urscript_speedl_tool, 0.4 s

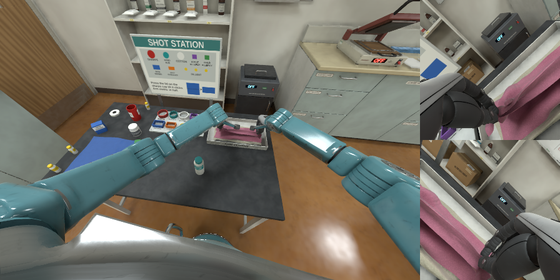R 249 533 480, 1 100 6, 14 -6 99, 0, tips 18 44 122, 21 56 123, 4 45 125. L 53 533 506, 1 100 6, -14 6 -99, 0, tips 15 -54 122, 21 -63 125, 4 -60 123. Base. Camera 608, 0 78 63, 100 0 0

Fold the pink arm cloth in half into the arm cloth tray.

speedl(in_tool([-0.001, -0.022, 0.023, 0.13, 0.00, 0.00]), a=5) # right
rq_move(255) # right
set_thumb([0.000, 0.000, 0.000]) # right
set_index([0.000, 0.000, 0.000]) # right
set_middle([0.000, 0.000, 0.000]) # right
speedl(in_tool([-0.001, 0.018, 0.026, -0.10, 0.00, 0.00]), a=5) # left
rq_move(255) # left
set_thumb([0.000, 0.000, 0.000]) # left
set_index([0.000, 0.000, 0.000]) # left
set_middle([0.000, 0.000, 0.000]) # left
set_base([0.000, 0.000, 0.000])
